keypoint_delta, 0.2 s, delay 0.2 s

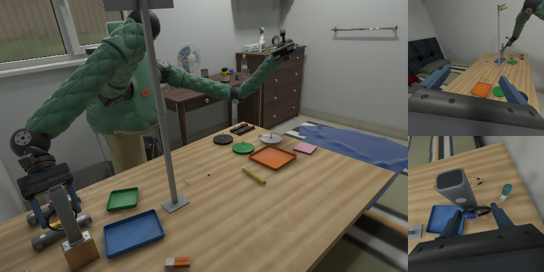R -383 408 472, 43 73 -53, -78 0 -62, 66. L 351 187 1215, -36 7 -93, -85 39 36, 110. Base. Camera 555, -3 42 91, 100 8 0

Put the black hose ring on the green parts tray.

R522463486456542546463542551 L500500501501500499501500499 B500500500
